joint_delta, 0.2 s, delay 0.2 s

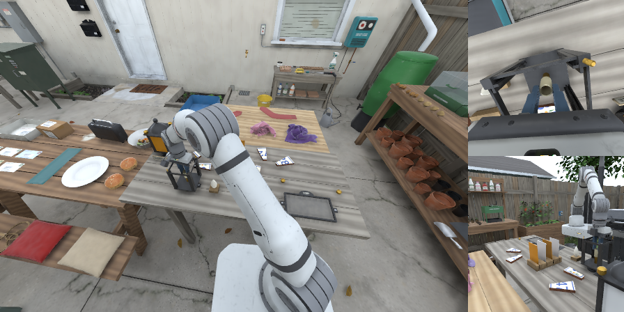R joints -46 45 84 0 51 60, 491 445 126, -1 -1 -100, 24 97 -1, 24. Torso joints 577. Base. Camera 4 156 760, 69 5 -72, 7 -100 0

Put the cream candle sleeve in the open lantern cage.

R500506500499494413494 B500500500
